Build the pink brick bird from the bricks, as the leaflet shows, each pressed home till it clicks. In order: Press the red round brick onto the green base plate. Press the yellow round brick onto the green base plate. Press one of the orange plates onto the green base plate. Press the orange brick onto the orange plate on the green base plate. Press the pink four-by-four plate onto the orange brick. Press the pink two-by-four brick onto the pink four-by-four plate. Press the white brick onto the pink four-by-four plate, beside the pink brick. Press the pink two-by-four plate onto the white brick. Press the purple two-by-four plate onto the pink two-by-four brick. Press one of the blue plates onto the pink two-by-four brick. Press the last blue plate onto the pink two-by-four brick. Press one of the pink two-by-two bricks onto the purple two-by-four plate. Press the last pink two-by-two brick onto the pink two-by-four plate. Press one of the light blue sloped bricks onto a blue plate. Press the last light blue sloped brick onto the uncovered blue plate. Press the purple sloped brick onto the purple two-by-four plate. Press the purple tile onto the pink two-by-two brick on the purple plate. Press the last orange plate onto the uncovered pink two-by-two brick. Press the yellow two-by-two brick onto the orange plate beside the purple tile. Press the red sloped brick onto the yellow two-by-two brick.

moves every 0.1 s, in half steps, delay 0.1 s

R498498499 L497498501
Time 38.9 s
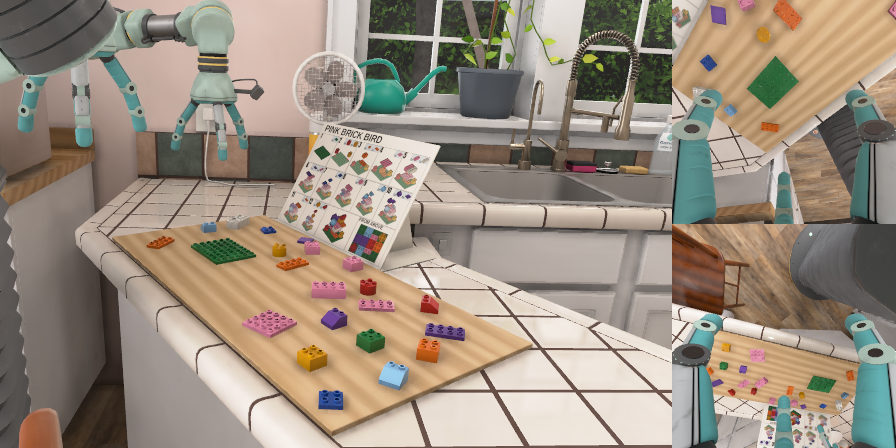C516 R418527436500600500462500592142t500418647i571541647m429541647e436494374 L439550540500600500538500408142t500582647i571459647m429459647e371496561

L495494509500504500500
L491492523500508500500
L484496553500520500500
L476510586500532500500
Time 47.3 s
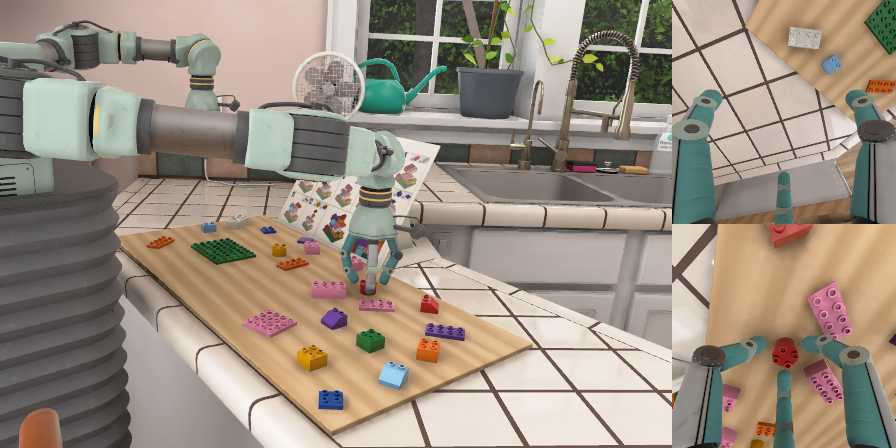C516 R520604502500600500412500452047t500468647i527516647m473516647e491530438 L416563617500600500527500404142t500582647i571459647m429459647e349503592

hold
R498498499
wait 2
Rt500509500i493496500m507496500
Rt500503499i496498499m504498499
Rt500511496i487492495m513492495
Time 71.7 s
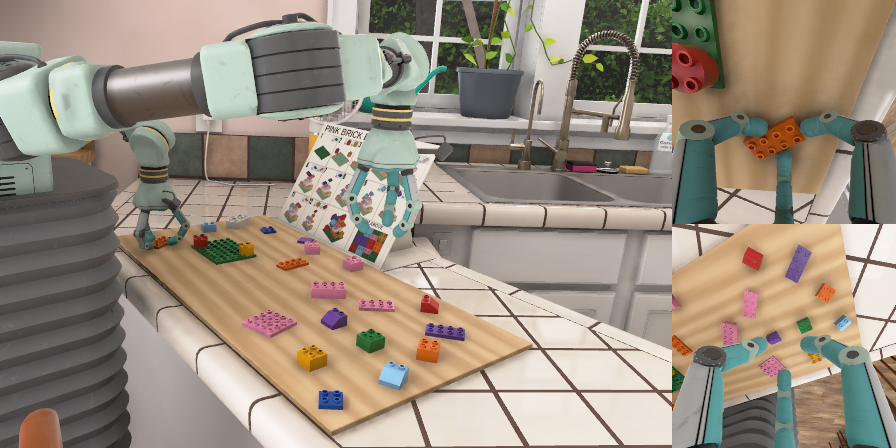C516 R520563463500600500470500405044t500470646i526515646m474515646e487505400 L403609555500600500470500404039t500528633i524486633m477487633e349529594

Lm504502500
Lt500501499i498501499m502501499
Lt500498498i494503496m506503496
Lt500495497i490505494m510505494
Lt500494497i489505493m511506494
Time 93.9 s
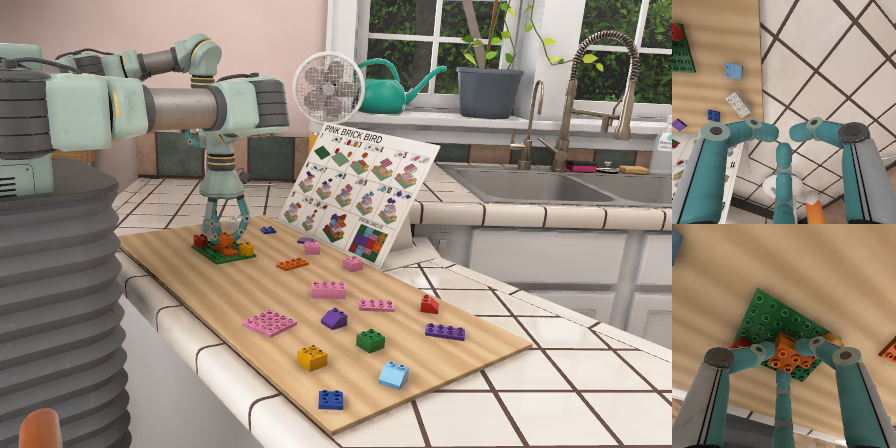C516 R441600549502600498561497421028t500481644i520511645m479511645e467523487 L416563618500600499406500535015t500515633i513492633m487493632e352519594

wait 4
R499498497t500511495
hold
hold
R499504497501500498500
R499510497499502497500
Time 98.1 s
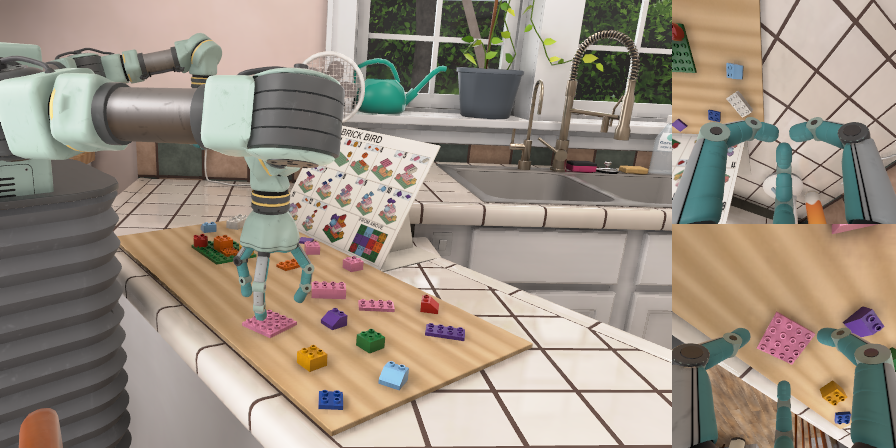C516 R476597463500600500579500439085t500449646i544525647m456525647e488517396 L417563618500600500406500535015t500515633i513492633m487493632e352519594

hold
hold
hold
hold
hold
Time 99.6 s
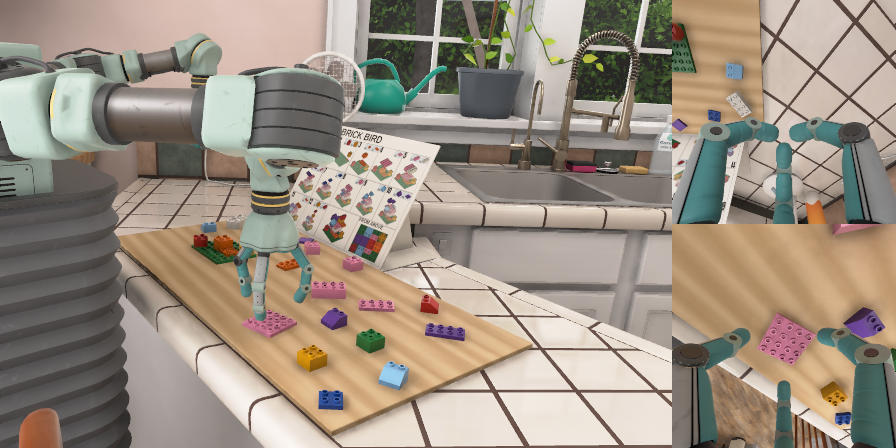C516 R476597463500600500579500439085t500449646i544525647m456525647e488517397 L417563617500600500406500535015t500515633i513492633m487493632e352519594

R497530501
R498536499
R498534499
R498524499
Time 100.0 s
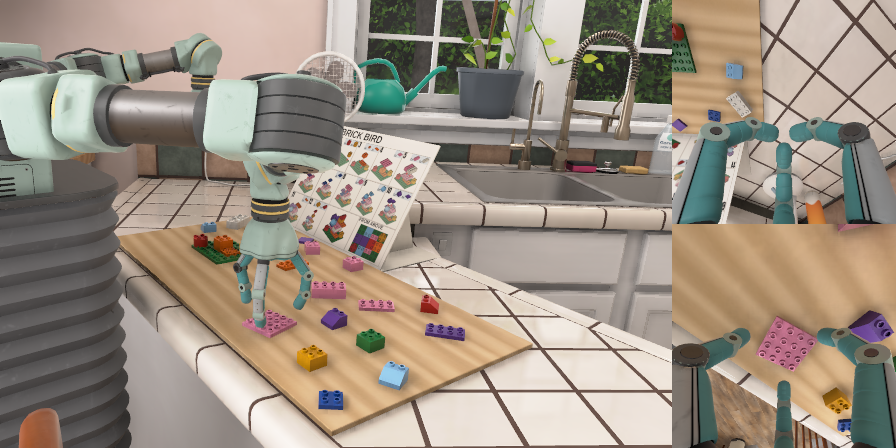C516 R476602463500600500579500439085t500449646i544525647m456525647e489520398 L417563617500600500406500535015t500515633i513492633m487493632e352519594

hold
R497504498
hold
hold
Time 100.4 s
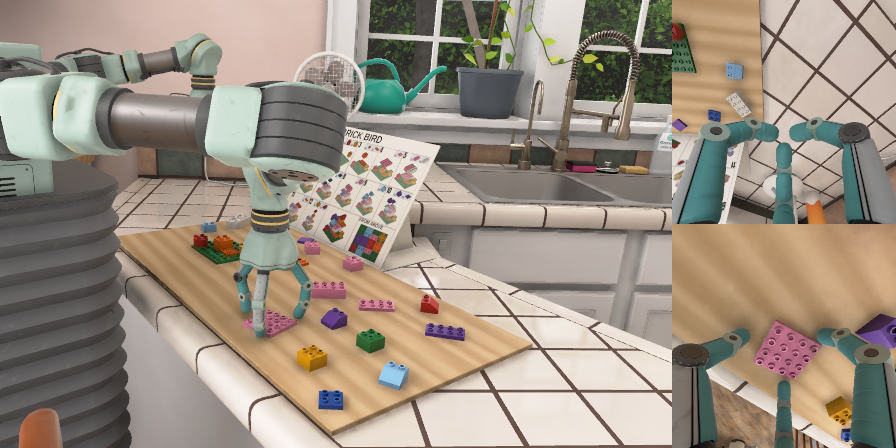C516 R476605463500600500579500439085t500449646i544525647m456525647e489521398 L417563617500600500406500535015t500515633i513492633m487493632e352519594

hold
Rt500504500i496498500m504498500
Rt500505500
Rt500505500i496498500m504498500
Rt500505500i496498500m504497500
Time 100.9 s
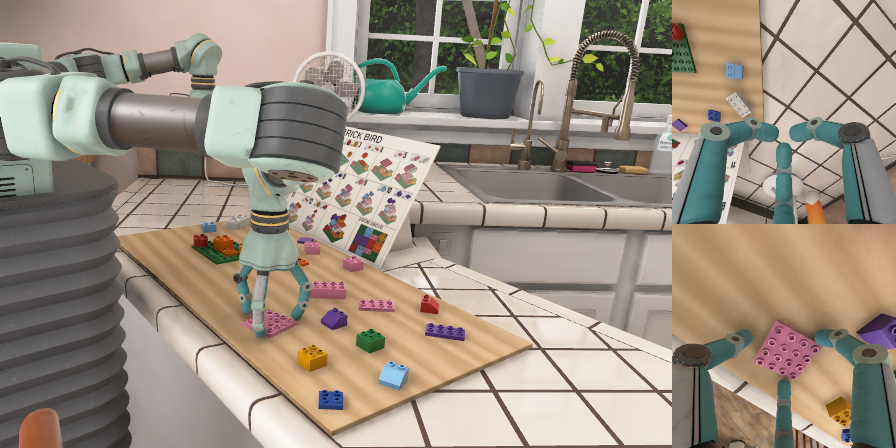C516 R476605463500600500579500439077t500454646i540523647m460523647e489521398 L417563617500600500406500535015t500515633i513492633m487493632e352519594

Rt500505500i496498500m504497500
Rt500505500i496497500m504497500
Rt500505500i496497500m505498500
Rt500505500i495497500m505498500
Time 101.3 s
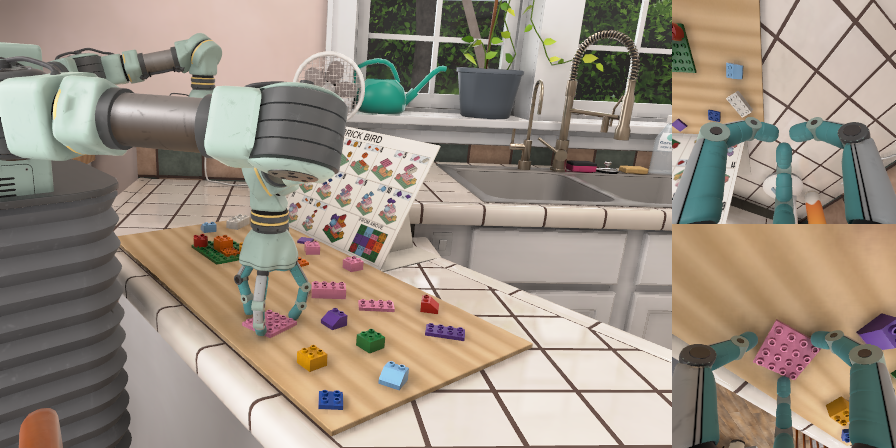C516 R476605463500600500579500439067t500459647i536521647m464521647e489521398 L417563617500600500406500535015t500515633i513492633m487493632e352519594

Rt500505500i495498500m505498500
Rt500505500i500501500m500500499
Rt500505500i501501500m499501500
Rt500505500
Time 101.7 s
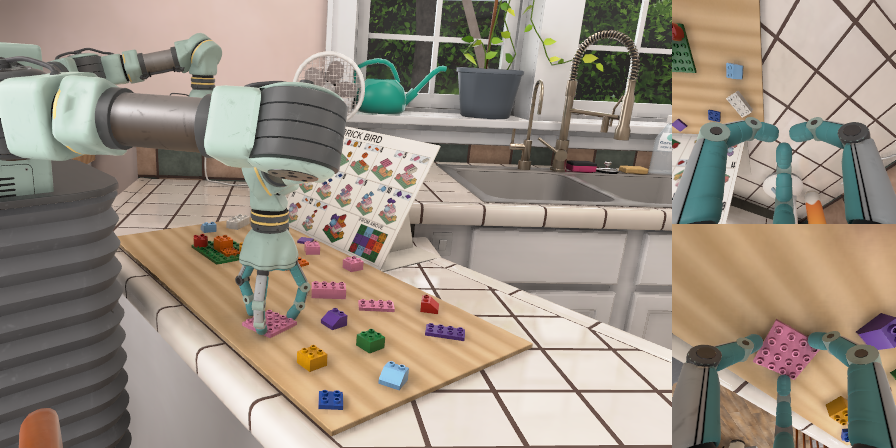C516 R476605463500600500579500439061t500466646i535520647m465520646e489521398 L417563617500600500406500535015t500515633i513492633m487493632e352519594

Rt500505500
Rt500505500
Rt500505500
Rt500505500
Rt500505500
Rt500505500
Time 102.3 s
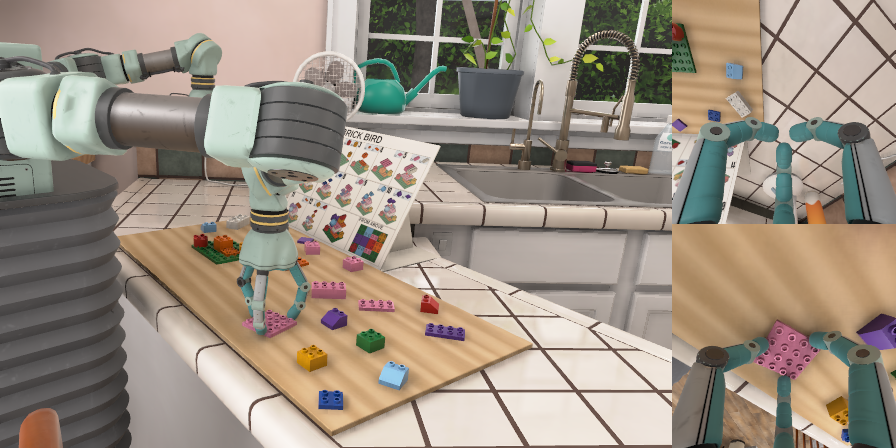C516 R476605463500600500579500439056t500474647i536520647m464521647e489521398 L417563617500600500406500535015t500515633i513492633m487493632e352519594

Rt500505500
Rt500501499i498499499m502499499
Rt500506497i492495498m508495498
hold
Rt500506498i492496498m508496498
Rt500507498i491496498m509495498
Rt500508498i490495498m510495498
Rt500509497i489494497m511494497
Ri488494497m512493497
Rt500510496i486493496m514493496
hold
Rt500512496i484492496m516492496
Rt500513495i483491495m517491495
R498492503t500514495i482490495m518490495
R492480516500502500500t500514494i481490494m519490494
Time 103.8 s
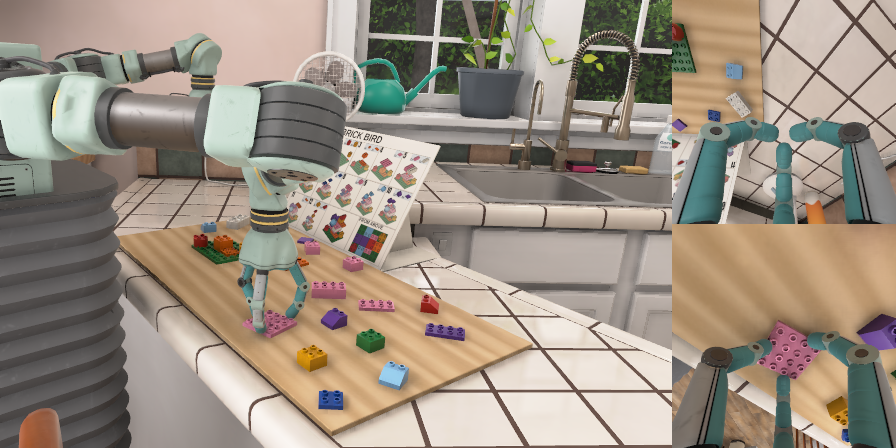C516 R475605463500600500579500439052t500476646i534519646m466519646e489521398 L417563618500600499406500535015t500515633i513492633m487493632e352519594

R481468547500504500500t500514494i480490493m521490493
R464458586500508500500
R451456620500510500500
R442458638500512500500e517480658
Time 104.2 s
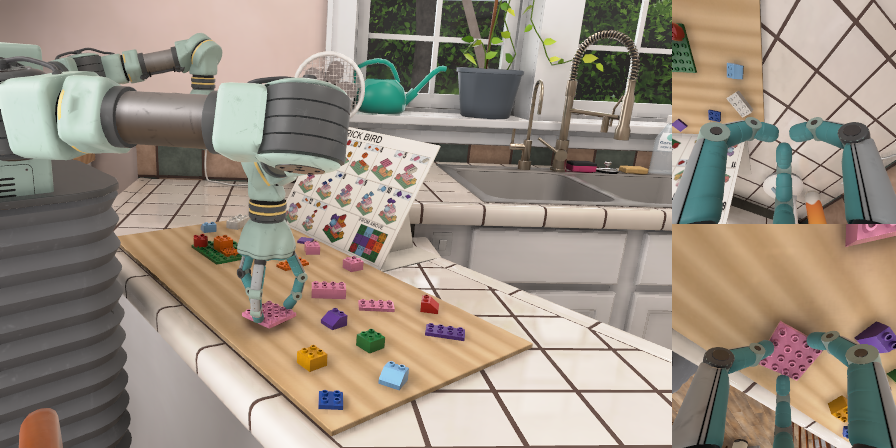C516 R473600472500600500577500437050t500478646i534518646m466518646e491519410 L417563617500600500406500535015t500515633i513492633m487493632e352519594

R438464645500512500500
R437468646500514500500
R437474646501514498500
R435476645501514498500
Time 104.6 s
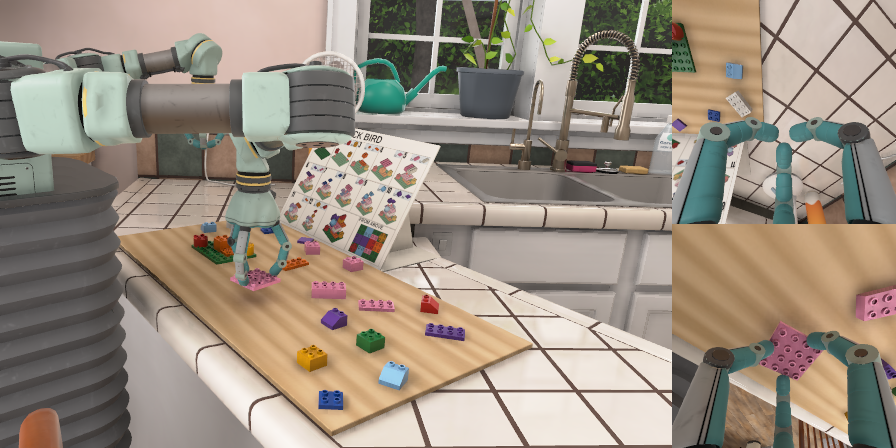C516 R463595495500600500573500431050t500478646i534518646m466518646e491516437 L417563618500600500406500535015t500515633i513492633m487493632e352519594

R437480646503512499500
R437482646502512501500
R437486646502512501500
R437488646502514501500
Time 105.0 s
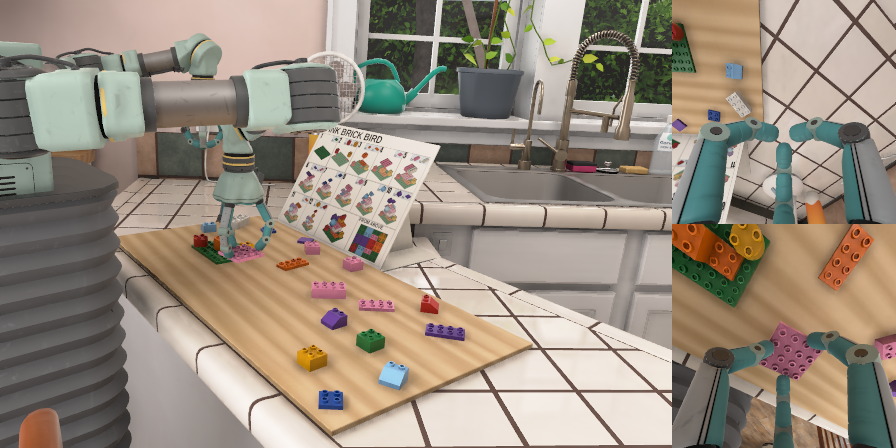C516 R453592519500600500567500426050t500478646i534518646m466518646e484516462 L417563618500600500406500535015t500515633i513492633m487493632e352519594

R440492641503512499500
R443498632503512499500
R453506607503510499500
R466514575
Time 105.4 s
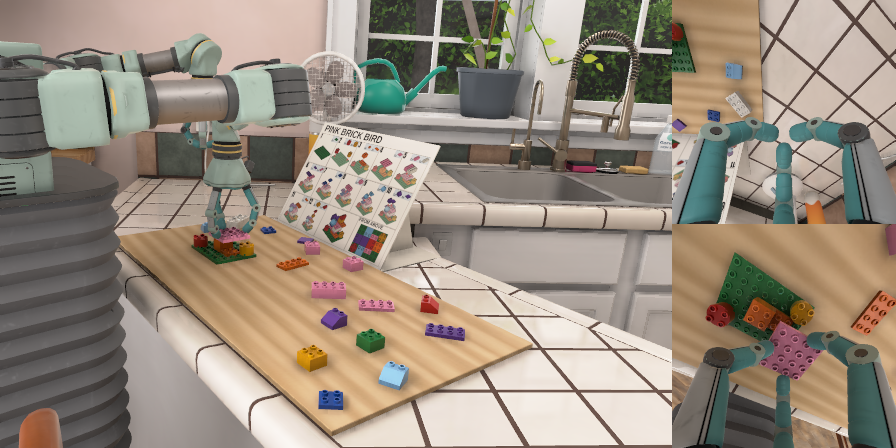C516 R444591542500600500562500422050t500478646i534518646m466518646e472518482 L416563618500600499406500535015t500515633i513492633m487493632e351519594

R481514542
hold
R500502504
hold
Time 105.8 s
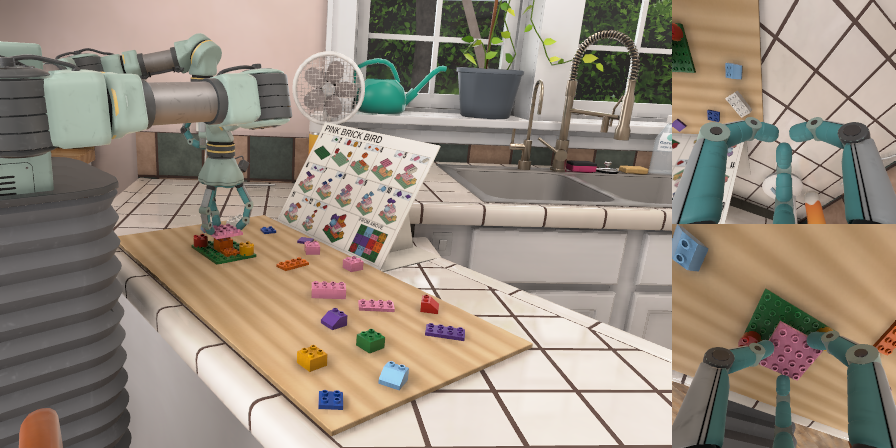C516 R440593550500600500560500420050t500478646i534518646m466518646e468520486 L416563618500600499406500535015t500515633i513492633m487493632e352519594

R499498497
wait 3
R500498496
R501498494
hold
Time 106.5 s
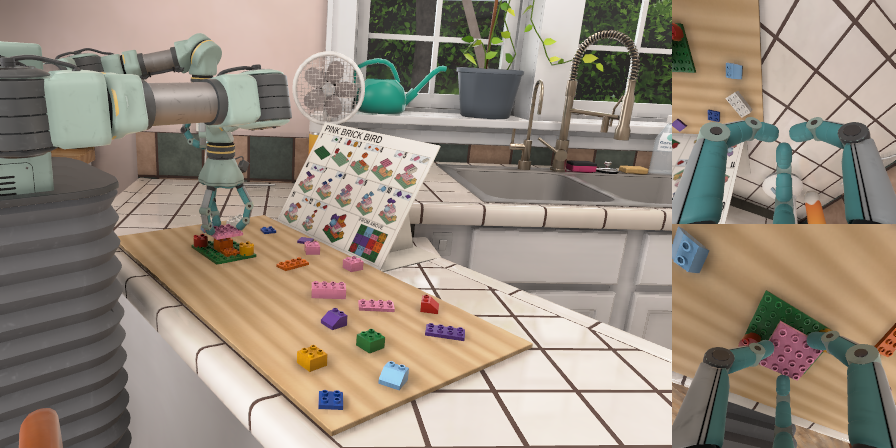C516 R440594550500600501560501420050t500478646i534518646m466518646e468520486 L416563618500600499406500535015t500515633i513492633m487493632e352519594

hold
hold
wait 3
R498502499498502499500
R497506501496502500500
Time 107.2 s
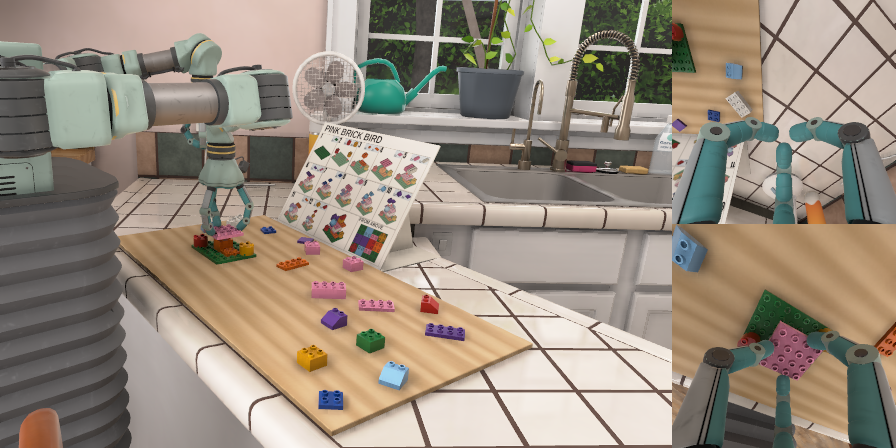C516 R441594550500600501560501420050t500478646i534518646m466518646e468520486 L416563618500600499406500535015t500515633i513492633m487493632e352519594

R496508500
R497506498
R499506497500500500500
hold
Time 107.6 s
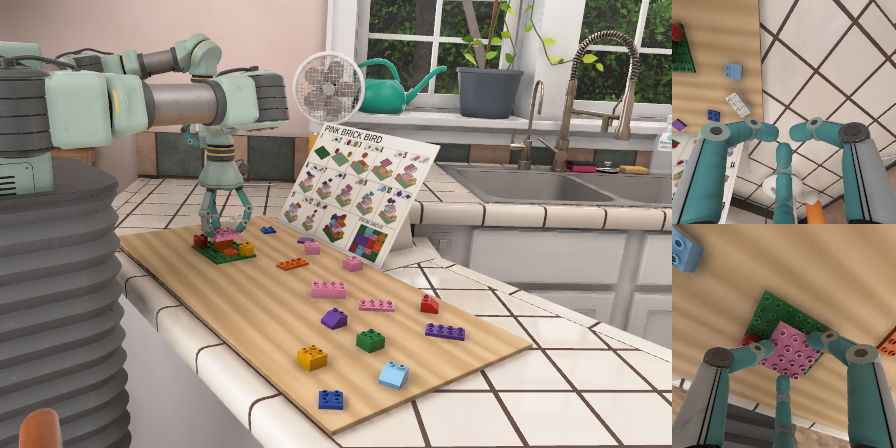C516 R440595551500600499560499420050t500478646i534518646m466518646e467521488 L416563618500600499406500535015t500515633i513492633m487493632e352519594

hold
R499500497
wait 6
R499504497
R500510496
R500518496
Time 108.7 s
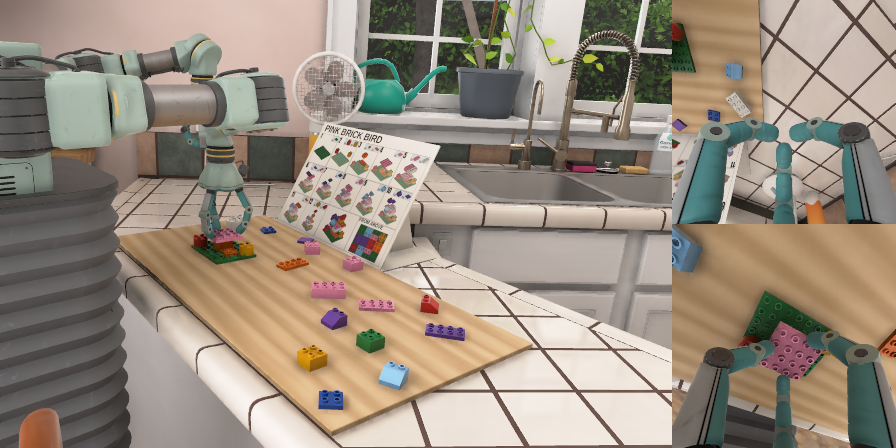C516 R440596551500600499560499420050t500479645i534518646m466519646e467521488 L416563618500600499406500535015t500515633i513492633m487493632e352519594

R500522496
hold
R500516496
hold
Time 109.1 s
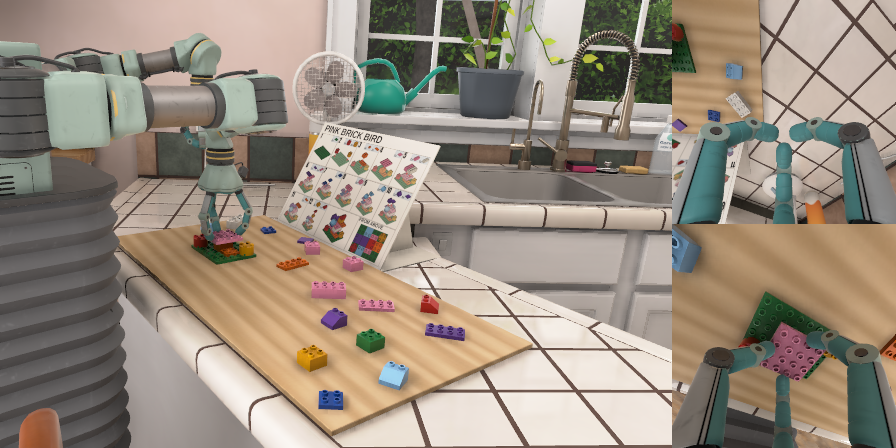C516 R440597551500600500560499420049t500480645i534517646m466518646e467522488 L416563618500600499406500535015t500515633i513492633m487493632e352519594

hold
R500506496t500507497i482492495m518492495
R500500496t500492501i493498499m507498499
R499498497t500475502i505506500m495505500
Rt500475503i510509501m490508501
Rt500475501i511510501m489509501
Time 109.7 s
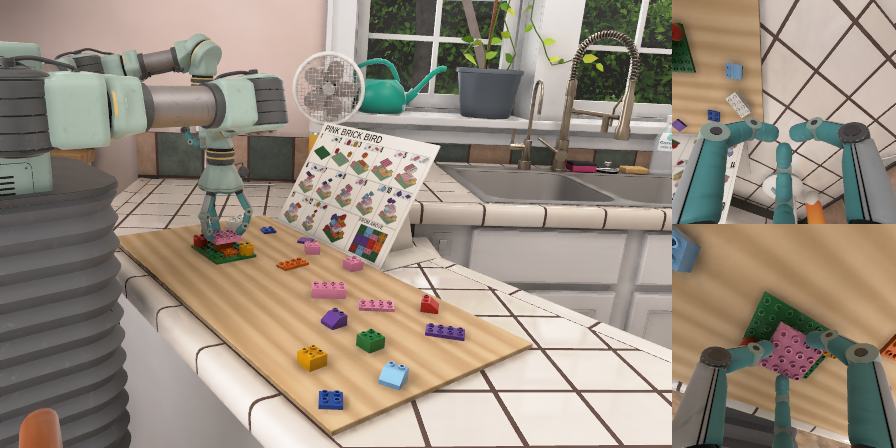C516 R440597551500600499560499420061t500465646i535519646m464519646e467522488 L417564618500600499406500535015t500515633i513492633m487493632e352519594

R498496496t500488500i508506500m492506500
Ri503502500m497502500
Rt500499500
Ri499499500m501499500
